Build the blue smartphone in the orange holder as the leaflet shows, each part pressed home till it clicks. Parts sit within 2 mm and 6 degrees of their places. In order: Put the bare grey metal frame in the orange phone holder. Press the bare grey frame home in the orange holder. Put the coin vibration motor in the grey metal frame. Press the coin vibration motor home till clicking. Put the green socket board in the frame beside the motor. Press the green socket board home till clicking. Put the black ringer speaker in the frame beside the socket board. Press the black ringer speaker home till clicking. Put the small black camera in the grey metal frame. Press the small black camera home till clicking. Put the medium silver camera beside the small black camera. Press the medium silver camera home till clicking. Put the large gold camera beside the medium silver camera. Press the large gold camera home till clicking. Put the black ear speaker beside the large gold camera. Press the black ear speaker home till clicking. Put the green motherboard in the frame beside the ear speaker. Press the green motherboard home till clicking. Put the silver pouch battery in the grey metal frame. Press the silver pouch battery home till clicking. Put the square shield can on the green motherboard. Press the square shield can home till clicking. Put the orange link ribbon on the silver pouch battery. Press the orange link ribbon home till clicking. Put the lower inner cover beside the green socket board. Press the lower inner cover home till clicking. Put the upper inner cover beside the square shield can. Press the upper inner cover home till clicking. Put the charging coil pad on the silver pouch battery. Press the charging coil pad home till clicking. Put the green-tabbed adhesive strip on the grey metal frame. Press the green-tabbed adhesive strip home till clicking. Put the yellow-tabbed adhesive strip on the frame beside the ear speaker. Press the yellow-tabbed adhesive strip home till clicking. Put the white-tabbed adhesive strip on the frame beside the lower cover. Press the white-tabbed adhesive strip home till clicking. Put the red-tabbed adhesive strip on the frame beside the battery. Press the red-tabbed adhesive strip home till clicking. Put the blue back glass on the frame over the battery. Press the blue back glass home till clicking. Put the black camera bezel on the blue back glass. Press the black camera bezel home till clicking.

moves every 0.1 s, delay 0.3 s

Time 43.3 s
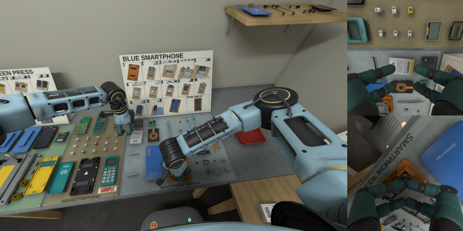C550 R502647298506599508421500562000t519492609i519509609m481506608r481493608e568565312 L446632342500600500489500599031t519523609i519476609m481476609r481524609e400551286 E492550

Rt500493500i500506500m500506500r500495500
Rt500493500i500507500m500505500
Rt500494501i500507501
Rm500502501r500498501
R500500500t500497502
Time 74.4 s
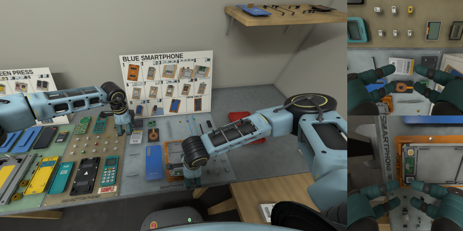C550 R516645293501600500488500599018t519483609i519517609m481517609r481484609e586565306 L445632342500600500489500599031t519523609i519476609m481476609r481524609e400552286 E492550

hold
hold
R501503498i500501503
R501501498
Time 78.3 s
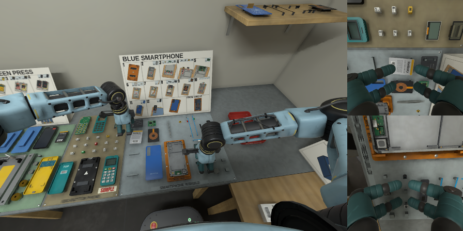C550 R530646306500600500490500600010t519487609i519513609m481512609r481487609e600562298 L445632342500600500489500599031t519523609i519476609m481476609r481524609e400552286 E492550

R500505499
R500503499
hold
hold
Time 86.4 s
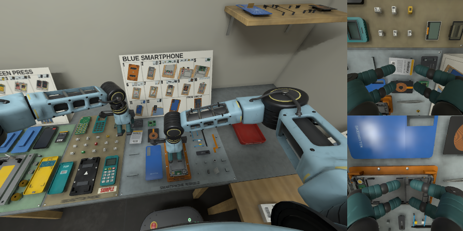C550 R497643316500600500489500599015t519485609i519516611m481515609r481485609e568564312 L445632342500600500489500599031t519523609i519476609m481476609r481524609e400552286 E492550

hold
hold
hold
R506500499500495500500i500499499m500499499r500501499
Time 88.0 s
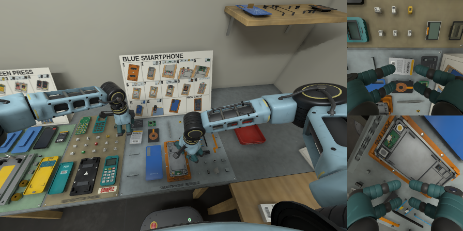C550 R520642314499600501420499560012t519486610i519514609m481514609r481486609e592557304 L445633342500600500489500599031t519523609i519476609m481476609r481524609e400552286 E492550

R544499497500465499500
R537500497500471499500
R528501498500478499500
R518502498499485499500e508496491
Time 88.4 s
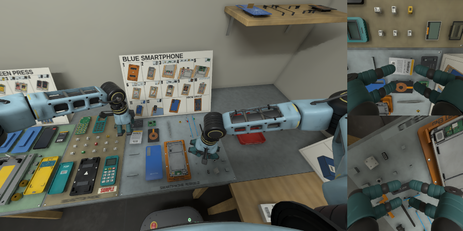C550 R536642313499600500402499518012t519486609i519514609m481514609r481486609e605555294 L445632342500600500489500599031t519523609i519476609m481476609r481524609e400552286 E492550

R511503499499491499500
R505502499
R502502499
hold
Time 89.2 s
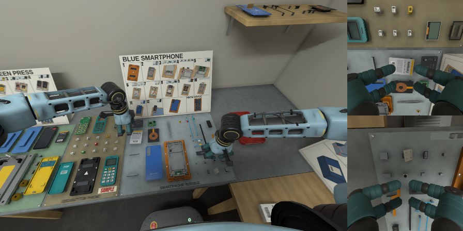C550 R546643313500600499401500490012t519486609i519514609m481514609r481486609e610554288 L445633342500600500489500599031t519523609i519476609m481476609r481524609e400552286 E492550

hold
hold
R499499499
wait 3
R500504499501499500500
R499510499
R499515499
R499516499
R500513499
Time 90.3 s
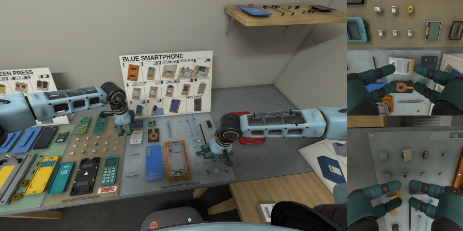C550 R546644313500600500401500489012t519486609i519514609m481514609r481486609e610554289 L445633342500600500489500599031t519523609i519476609m481476609r481524609e400552286 E492550

R500510499
R500507499
R500505499
R500503499
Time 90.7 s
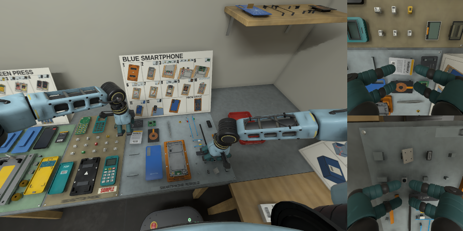C550 R546649313500600500401500489012t519486609i519514609m481514609r481486609e608557290 L445633342500600500489500599031t519523609i519476609m481476609r481524609e400552286 E492550

hold
hold
hold
hold
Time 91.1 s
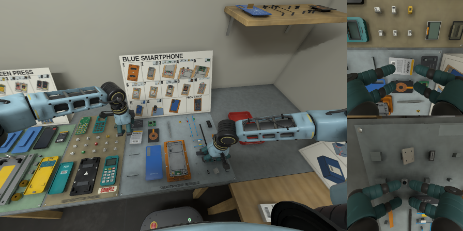C550 R546651313500600500401500489012t519486609i519514609m481514609r481486609e608557291 L445633342500600500489500599031t519523609i519476609m481476609r481524609e400552286 E492550

Rt500505500i500495500m500495500r500505500
hold
Ri500495500m500495500r500505500
Rt500505500i500495500m500495500r500505500
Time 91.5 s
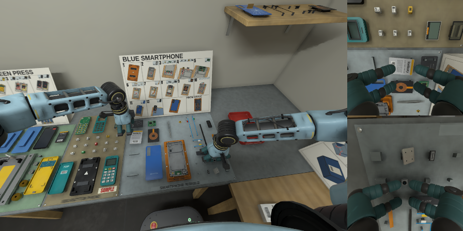C550 R546651313500600500401500489011t519487609i519513609m481513609r481487609e608557291 L445633342500600500489500599031t519523609i519476609m481476609r481524609e400552286 E492550

Rt500500501i500499500m500495500r500505500
Rt500499500i500499499m500500499r500501499
Rt500501499i500497498m500498498r500502498
Rt500503498i500495497m500497497r500503497
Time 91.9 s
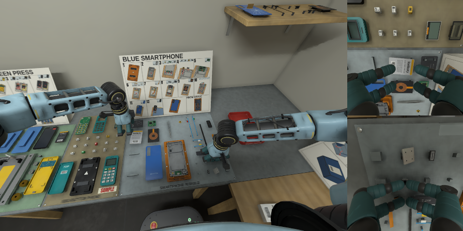C550 R546651313500600500401500489001t519492609i519508609m481507609r481493609e608557291 L445633342500600500489500599031t519523609i519476609m481476609r481524609e400552286 E492550

Rm500496498
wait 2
R500496499
R499492499
R495486500
R488482502
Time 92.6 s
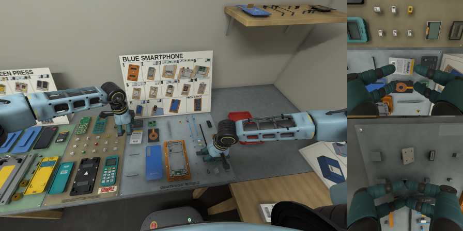C550 R546651313500600500401500489000t519491609i519508609m481506608r481494608e608557291 L445633342500600500489500599031t519523609i519476609m481476609r481524609e400552286 E492550

R470482508
R452486513e464496534
R438492517e448499542
R432496519e442501540
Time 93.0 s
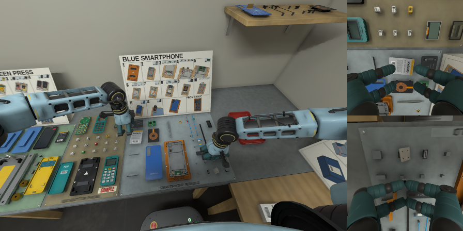C550 R542645314500600500401500489000t519491609i519508609m481506608r481494608e606556293 L445633342500600500489500599031t519523609i519476609m481476609r481524609e400552286 E492550

R430497519
R431498518
R436498516
R443499514
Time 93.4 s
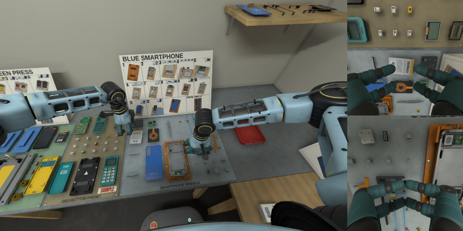C550 R523643320501600500401501489000t519491609i519508609m481506608r481494608e593555303 L445632342500600500489500599031t519523609i519476609m481476609r481524609e400552286 E492550

R456501511
R469504508
R483506504
R493508502e490503501
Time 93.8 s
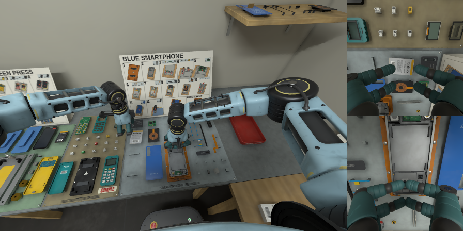C550 R500643326501600499401501489000t519491609i519508609m481506608r481494608e569559312 L446632342500600500489500599031t519523609i519476609m481476609r481524609e400552286 E492550

hold
hold
R501500499
hold
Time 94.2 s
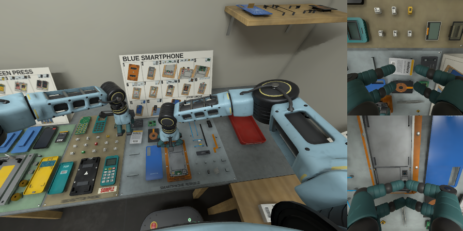C550 R495645327500600500401500489000t519491609i519508609m481506608r481494608e564560313 L446632342500600500489500599031t519523609i519476609m481476609r481524609e400551286 E492550

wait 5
R501500499
hold
hold
R501501499
R501503499
R501504500
hold
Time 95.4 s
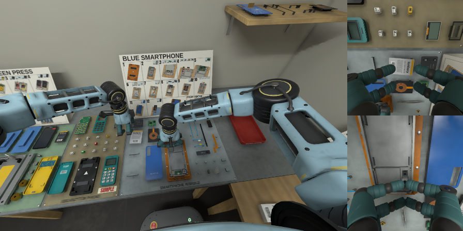C550 R495645327500600500401500489000t519491609i519508609m481506608r481494608e564560313 L446632342500600500489500599031t519523609i519476609m481476609r481524609e400551286 E492550

R500502499
R500501499
hold
hold
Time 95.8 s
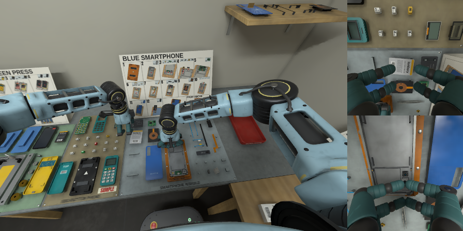C550 R495647327500600500401500489000t519491609i519508609m481506608r481494608e564561313 L446632342500600500489500599031t519523609i519476609m481476609r481524609e400551286 E492550

hold
Rt500501499i500498498m500499499r500502499
Rt500500499i500499500m500500501r500501500
Rt500498500i500502500m500502500r500498500
Rt500495500i500505500m500504500r500495500
Rm500505499
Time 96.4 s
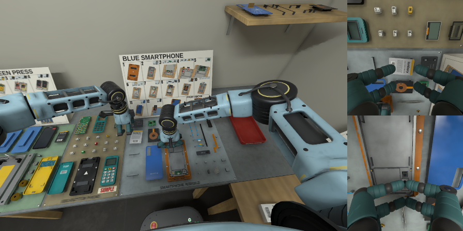C550 R495647327500600500401500489001t519491609i519508609m481507609r481494609e564561313 L446632342500600500489500599031t519523609i519476609m481476609r481524609e400551286 E492550

Ri500504500m500505500r500495500
hold
hold
hold
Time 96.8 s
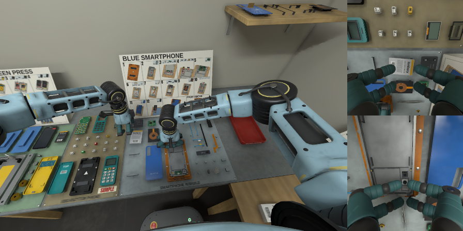C550 R495647327500600500401500489010t519487609i519512609m481511608r481489609e564561313 L446632342500600500489500599031t519523609i519476609m481476609r481524609e400551286 E492550

R501499499i500501500
R501496499
R501493499
R500493499
R500495499
hold
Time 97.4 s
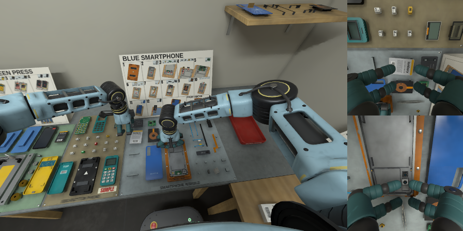C550 R495646327500600500401500489011t519486609i519514609m481513609r481487609e564560313 L446632342500600500489500599031t519523609i519476609m481476609r481524609e400551286 E492550

Rm500501500
Rr500499500
hold
R504500499
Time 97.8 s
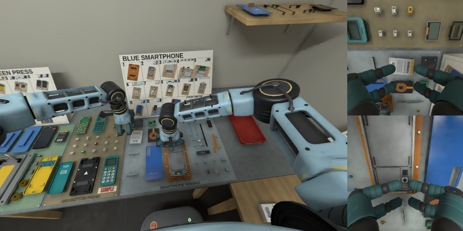C550 R495645327500600500401500489012t519486609i519514609m481514609r481487609e564560313 L446632342500600500489500599031t519523609i519476609m481476609r481524609e400551286 E492550

R509501500
R511502500
R508503500
R504505499
R501507499
R500507499
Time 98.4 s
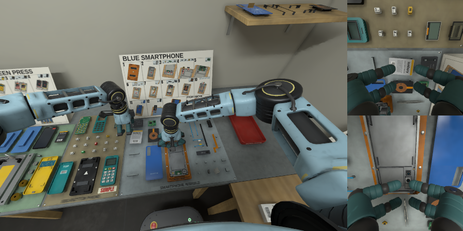C550 R498645328500600500401500489012t519486609i519514609m481514609r481486609e567560312 L446632342500600500489500599031t519523609i519476609m481476609r481524609e400551286 E492550

hold
Ri500501502
hold
R502499499i500502503
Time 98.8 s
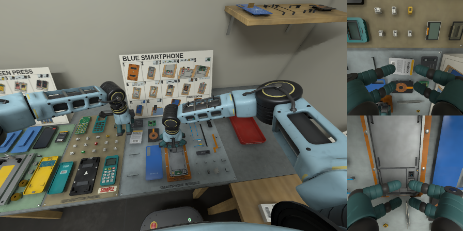C550 R498647328500600500401500489010t519486609i519513607m481514609r481486609e566561312 L446632342500600500489500599031t519523609i519476609m481476609r481524609e400551286 E492550

R502492499i500502504
R502487494i500502504
R502485484
R503487474i500499500
R504491469i500499499e507493499
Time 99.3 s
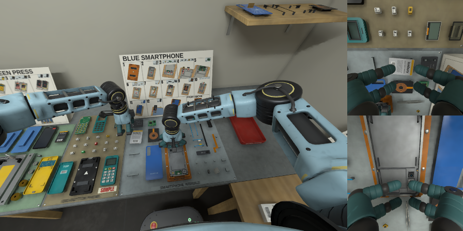C550 R498647328500600500401500489011t519486609i519513608m481514609r481486609e567561312 L446632342500600500489500599031t519523609i519476609m481476609r481524609e400551286 E492550

R504494474e503493500
R502497484e501496500
hold
hold
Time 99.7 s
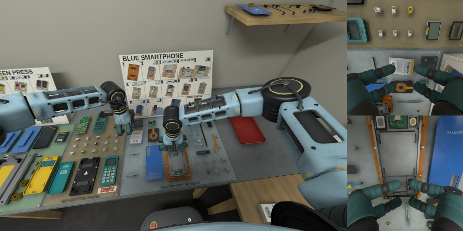C550 R499643320500600501401500489012t519486609i519514610m481514609r481486609e570558312 L446633342500600500489500599031t519523609i519476609m481476609r481524609e400552286 E492550

hold
hold
R503500505500497500500t500499500i500501499m500501500r500499500
R505500513500493500500
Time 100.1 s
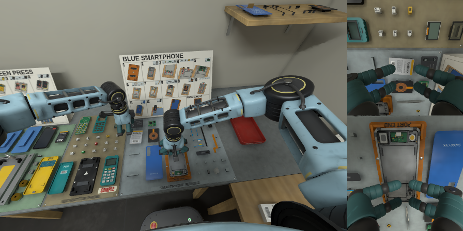C550 R499642317500600500401500489011t519486609i519514610m481514609r481486609e570557312 L446632342500600500489500599031t519523609i519476609m481476609r481524609e400552286 E492550

R509501526500487500500i500501500
R512501538500482500500
R515501548500478500500
R517501554500475500500
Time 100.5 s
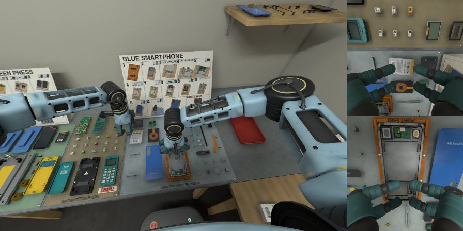C550 R501642321500600500402500482013t519485609i519514609m481515609r481485609e571557312 L446632342500600500489500599031t519523609i519476609m481476609r481524609e400552286 E492550

R518501556501474500500
R518501556501473501500e494504501
R517501554501474501500e489504502
R516502549501476500500
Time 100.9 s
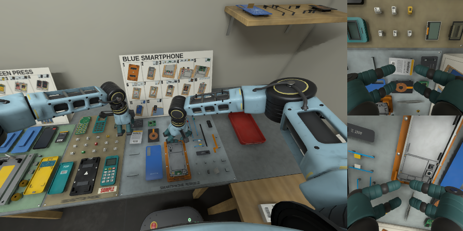C550 R505643336500600499409500459013t519485609i519515609m481515609r481485609e572558312 L445632342500600500489500599031t519523609i519476609m481476609r481524609e400552286 E492550

R513502540501481500500
R510502529501486500500
R506502519502491500500
R504503511502494500500
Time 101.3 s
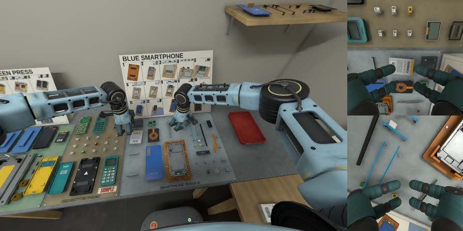C550 R512643356500600499427499432013t519485609i519515609m481515609r481485609e568560312 L445632342500600500489500599031t519523609i519476609m481476609r481524609e400551286 E492550

hold
hold
R500500499
R500500499
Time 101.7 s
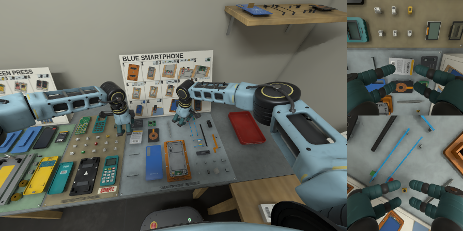C550 R513644362500600500434499425013t519485609i519515609m481515609r481485609e566562312 L446632342500600500489500599031t519523609i519476609m481476609r481524609e400551286 E492550

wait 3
R500504499500499500500
R500509499500498500500
R500514500500497500500
R500516500500497500500
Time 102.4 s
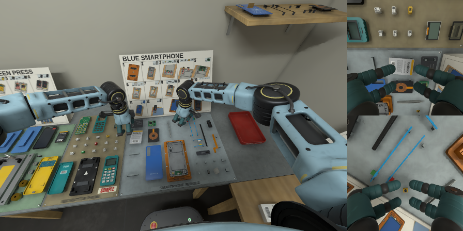C550 R513645362500600500434500425013t519485609i519515609m481515609r481485609e566562312 L446632342500600500489500599031t519523609i519476609m481476609r481524609e400551286 E492550

R501514499
R501511499
R501507499
R500505499
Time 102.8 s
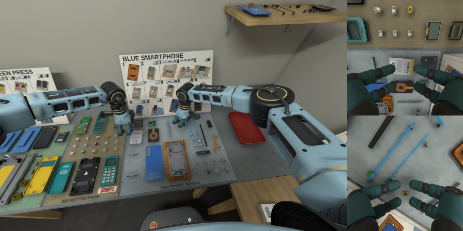C550 R513650362500600500436500423013t519485609i519515609m481515609r481485609e564566312 L446632342500600500489500599031t519523609i519476609m481476609r481524609e400551286 E492550

hold
hold
hold
hold
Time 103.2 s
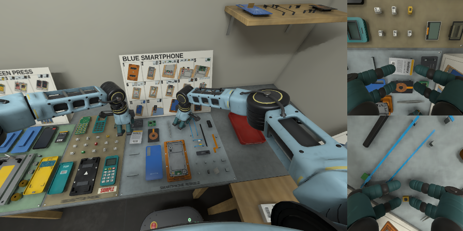C550 R513652362500600500437500423013t519485609i519515609m481515609r481485609e563567312 L446632342500600500489500599031t519523609i519476609m481476609r481524609e400551286 E492550

Rt500505500i500495500m500495500r500505500
hold
Rt500505500i500495500m500495500r500505500
Rt500505500i500495500m500495500r500505500
Rt500505500i500495500m500501500r500499500
